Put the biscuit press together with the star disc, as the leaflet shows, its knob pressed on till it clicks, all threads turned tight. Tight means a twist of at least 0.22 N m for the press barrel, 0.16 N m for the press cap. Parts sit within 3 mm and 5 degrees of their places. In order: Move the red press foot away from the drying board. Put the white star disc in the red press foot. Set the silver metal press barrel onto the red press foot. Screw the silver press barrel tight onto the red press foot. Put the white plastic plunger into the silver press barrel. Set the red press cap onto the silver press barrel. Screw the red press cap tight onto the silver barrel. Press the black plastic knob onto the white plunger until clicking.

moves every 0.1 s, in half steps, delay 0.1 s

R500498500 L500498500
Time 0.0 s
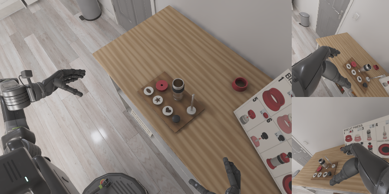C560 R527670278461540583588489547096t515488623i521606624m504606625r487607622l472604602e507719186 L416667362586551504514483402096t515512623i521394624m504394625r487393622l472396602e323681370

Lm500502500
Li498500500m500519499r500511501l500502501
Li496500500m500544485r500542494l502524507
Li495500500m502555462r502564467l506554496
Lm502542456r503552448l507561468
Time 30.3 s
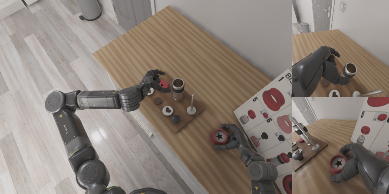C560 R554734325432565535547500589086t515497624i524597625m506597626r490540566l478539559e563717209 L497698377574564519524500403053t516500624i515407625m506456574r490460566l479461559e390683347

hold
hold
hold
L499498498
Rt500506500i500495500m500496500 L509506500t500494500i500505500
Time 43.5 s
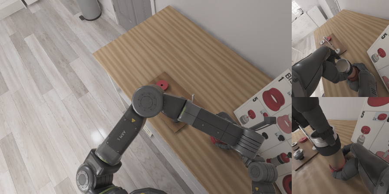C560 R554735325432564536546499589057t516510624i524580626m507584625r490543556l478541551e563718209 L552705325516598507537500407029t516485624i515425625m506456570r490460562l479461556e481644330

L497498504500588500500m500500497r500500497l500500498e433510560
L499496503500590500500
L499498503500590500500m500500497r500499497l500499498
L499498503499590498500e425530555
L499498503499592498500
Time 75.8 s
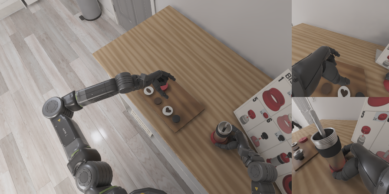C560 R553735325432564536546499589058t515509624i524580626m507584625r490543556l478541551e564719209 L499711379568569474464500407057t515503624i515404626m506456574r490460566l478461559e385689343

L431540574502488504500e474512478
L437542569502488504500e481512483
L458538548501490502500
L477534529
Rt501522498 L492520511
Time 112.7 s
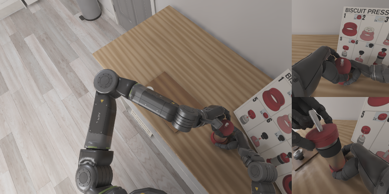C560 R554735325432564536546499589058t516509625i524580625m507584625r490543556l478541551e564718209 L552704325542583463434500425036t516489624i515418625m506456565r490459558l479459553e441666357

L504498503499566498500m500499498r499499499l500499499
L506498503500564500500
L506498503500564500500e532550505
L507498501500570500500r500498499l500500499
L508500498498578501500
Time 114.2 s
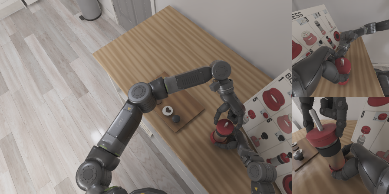C560 R553735325432564536546499589058t518509625i524580625m507584625r490543556l478541551e563718209 L553704326470582451416501554037t517489624i513418625m506455563r490456556l478458551e474680348

hold
Rt495522497 Lt496484498i503517498
Lt499495500i501506500
Lt500501500i499499500
L499498498500500500500t500501500i500499500
L499498498500498500500t500501500i500498500
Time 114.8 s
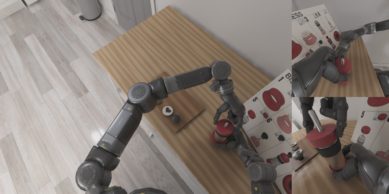C560 R553735325432564536547499588057t516509625i524580625m507584625r490543556l478541551e563718209 L553704326470582452415501553039t517490625i513417625m506455563r490456556l478458551e474680348

Lt500502500i501498500
L499494498501496502500t499504500i500496500m500500502r500501501l500501501
L500480500496488505500i501497500m500501505r500501502
L500460504489474506500t498502500i501498500m500500506r500502506l500501504e479484512
L498440508483458507500m500500506r500501504l501501503
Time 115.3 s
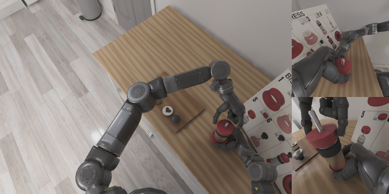C560 R553735325432564536546499589058t515509624i524580625m507584625r490543556l478541551e563718209 L553702326472580448412500548045t517494625i514412625m506456566r490458557l478459552e471679350

L493434513481446506500i501500500m500500506r500502506l501501506
L472452520481438503500m500501505r500501505
L448484526487438501500t500499500r500501505l501501504
L424516533493438499500r500500502l500500502e340508533
L407536535498438501500r500500501
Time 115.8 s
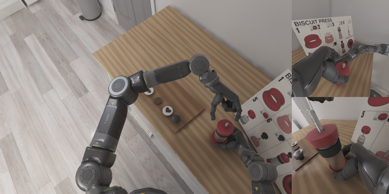C560 R553735325432564536546500589058t515509624i524580625m507584625r490543556l478541551e564718209 L547692331501571430400501500044t515494625i515412625m506457574r490460565l479461559e443678359

Rt499522497m500489498 L403544535498440501500l500500501
L402546533500438500500
L402546533500440500500
L404546533500440500500
L404548533498440501500
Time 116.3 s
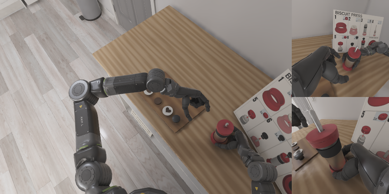C560 R553735325432564535546500589057t515509624i524580625m507584625r490543556l478541551e564718209 L526702340534571438412501452044t515494625i515412625m506457574r490460566l478461560e410682356

L404548533498440501500
L407548531500440500500
L420548526501446502500
L449544515501460502500
Rt500522498i498490499 L480538504500478500500
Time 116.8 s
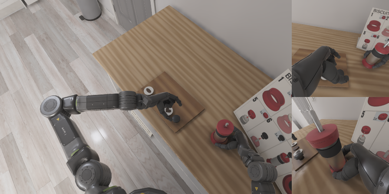C560 R553735325432564536546500589057t515509624i524580625m507584625r490543556l478541551e564718209 L502716350562571466451500413044t515494625i515412625m506457574r490460566l478461560e381686340

L497524499
L502508499500498500500
hold
hold
hold
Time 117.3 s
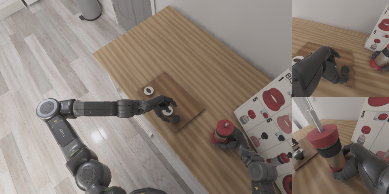C560 R553735325432564535546499589058t515509625i524580625m507584625r490543556l478541551e564718209 L501721350564570469457500410044t515494625i515412625m506457574r490460566l478461560e380686340

L506514494501500502500t499497500i500505500
L513530491
L518538488t500497500i500505500
Rt501522497 L517536489500498500500t500497500i500505500
L515530490
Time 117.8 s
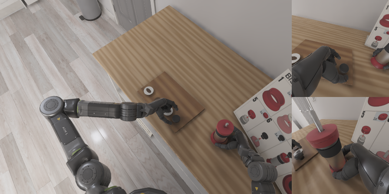C560 R553735325432564535546499589058t515509625i524580625m507584625r490543556l478541551e564718209 L503727349564571470457500410039t515491625i515418625m506457574r490460566l478461560e383686342

L511522491t500497500
L506512494t500497500
Lt500497500
Lt501497500i501505500
Lt500499500i501500500
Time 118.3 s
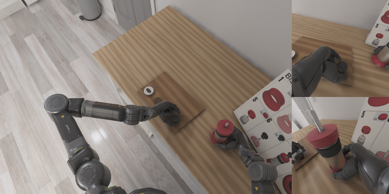C560 R553735325432564535546499589057t515509624i524580625m507584625r490543556l478541551e564718209 L505731348564571470457500410032t515486625i515422625m506457574r490460566l478461560e386686345

Li500499500
L501498497t500496500i500504500
L501498497501502502500t500495500i499505500
hold
L502496499500502500500t500495500i500505500
L502496499500504500500t500495500i500505500
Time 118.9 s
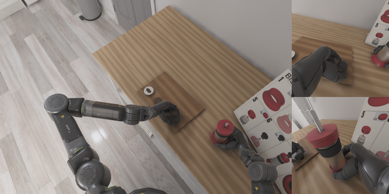C560 R553735325432564535546499589058t515509624i524580625m507584625r490543556l478541551e564718209 L505731348563571470457500410025t515482625i515426625m506457574r490460566l478461560e386686345

Li500505500
L499498498500502500500t500495500i500501500
L499498498500502500500t501486497i502514497m500500499r500500499l501500499
Lt502471491i504528490m500500497r500500497l501500497
L502498499500504500500t504461484i507539482
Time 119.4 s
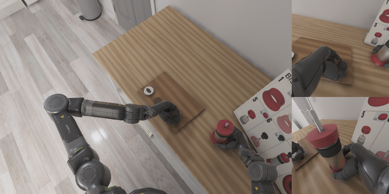C560 R553735325432564535546499589057t515509624i524580625m507584625r490543556l478541551e564718209 L505731348562571468455500411019t515477625i515430626m506457574r490460566l479461560e386686345

Lm500500497r500500497l501500497
Lt504461483i508539482m500500497r500500497l501500497
L499496498500502500500m500500497
L499492498t503461483m500500497r500500497l500500498
L504478495500498500500m500500497r500500497l500500498
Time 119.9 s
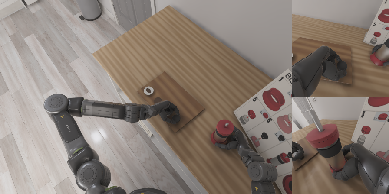C560 R553735325432564535546499589057t515509624i524580625m507584625r490543556l478541551e564718209 L506731348562571466453500412016t516475624i514431625m507457569r490460561l480461555e386686345

L514462488500490500500
L532444480502488499500i508540481m500500497r500499498l500499498
Rt502522498i499490499m498489499 L554428470
L571420463
L576420460m500499498r499499499l500499499e596474545
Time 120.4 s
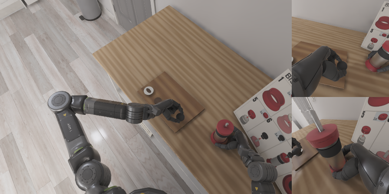C560 R553735325432564535546499589058t516509624i524580625m507585625r490543556l478541551e564718209 L514718344564571470458500409016t516475624i514431625m507457564r490459558l479460552e397685351

L578422459e601464538
L579420457e608458530
L579426457m500499500r500499499l500499499e606458522
L579424457e605456513
L580426458e605452504
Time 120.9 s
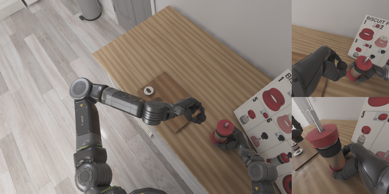C560 R553735325432564535546499589058t516509625i524580625m506584625r490543556l478541551e563718209 L532701335564571470458500409017t516475624i514431625m507455563r490458557l478459551e419677358

L580428458e602454494
L568444462e586460489
L550470470
L529490482
hold
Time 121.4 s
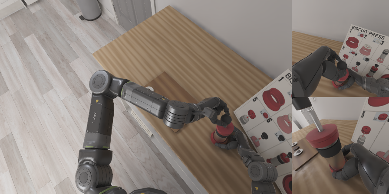C560 R553735325432564535546499589058t516509625i524580625m506584625r490543556l478541551e563718209 L550686326563571470457500409017t516475624i514431625m507455563r490458556l478458551e442666357

hold
Rt500522497
L499498498t502462483r500499500
hold
L498504496501500497500
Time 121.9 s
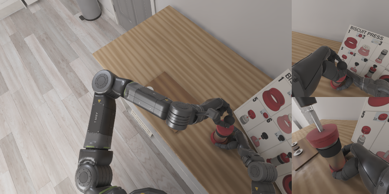C560 R553735325432564535546499589058t516509625i524580625m506585625r490543556l478541551e563718209 L552686325564571470458500409017t515475624i514431625m507455563r490458556l478458551e444666357

L495510496
L495514496501500497500
L499514498
L501516497
L501518497
